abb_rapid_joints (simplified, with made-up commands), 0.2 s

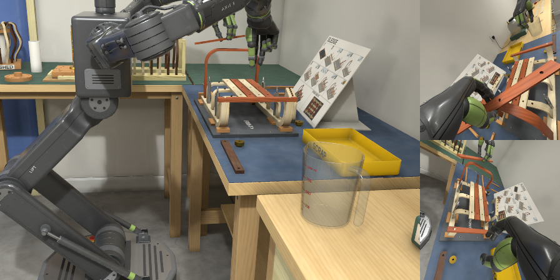R joints 122 71 -97 95 123 -81 -32, 435 -312 1082, 0 0 -100, 49 87 0, 36, tips 15 21 124, 24 73 125, 6 73 125, -10 40 66, -21 39 60. L joints 134 64 -109 117 109 -49 8, 443 167 1097, 17 -16 -97, -68 70 -24, 21, tips 15 -29 124, 24 -65 125, 7 -65 126, -10 -42 56, -22 -41 51. Torso joints 343. Base. Camera 120 -1477 1264, 16 93 -33, 99 -16 4
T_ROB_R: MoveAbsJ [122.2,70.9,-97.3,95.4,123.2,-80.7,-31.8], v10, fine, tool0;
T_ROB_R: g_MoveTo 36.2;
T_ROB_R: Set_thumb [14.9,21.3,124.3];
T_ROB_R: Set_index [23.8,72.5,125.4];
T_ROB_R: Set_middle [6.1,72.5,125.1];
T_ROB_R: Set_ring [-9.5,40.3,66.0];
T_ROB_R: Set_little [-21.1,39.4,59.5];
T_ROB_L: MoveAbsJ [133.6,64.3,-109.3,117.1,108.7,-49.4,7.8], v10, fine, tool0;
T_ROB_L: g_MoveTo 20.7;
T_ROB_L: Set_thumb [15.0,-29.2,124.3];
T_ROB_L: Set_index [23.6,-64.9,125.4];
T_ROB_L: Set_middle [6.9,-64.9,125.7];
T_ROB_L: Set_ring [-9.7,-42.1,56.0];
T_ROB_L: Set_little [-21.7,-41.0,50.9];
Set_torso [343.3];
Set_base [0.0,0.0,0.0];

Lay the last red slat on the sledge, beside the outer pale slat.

T_ROB_R: MoveAbsJ [122.0,71.0,-97.3,95.5,123.1,-80.5,-31.9], v10, fine, tool0;
T_ROB_R: g_MoveTo 36.4;
T_ROB_R: Set_thumb [15.0,21.4,124.3];
T_ROB_R: Set_index [23.7,73.0,125.5];
T_ROB_R: Set_middle [6.1,73.0,125.1];
T_ROB_R: Set_little [-20.9,39.4,59.7];
T_ROB_L: MoveAbsJ [137.4,55.7,-111.4,123.5,92.6,-46.1,36.9], v300, fine, tool0;
T_ROB_L: g_MoveTo 6.1;
T_ROB_L: Set_thumb [17.0,-48.3,118.3];
T_ROB_L: Set_index [22.7,-54.5,122.5];
T_ROB_L: Set_middle [6.3,-54.3,121.3];
T_ROB_L: Set_ring [-9.8,-42.3,55.9];
T_ROB_L: Set_little [-21.4,-41.0,50.8];
Set_torso [344.3];
Set_base [0.1,0.0,0.0];
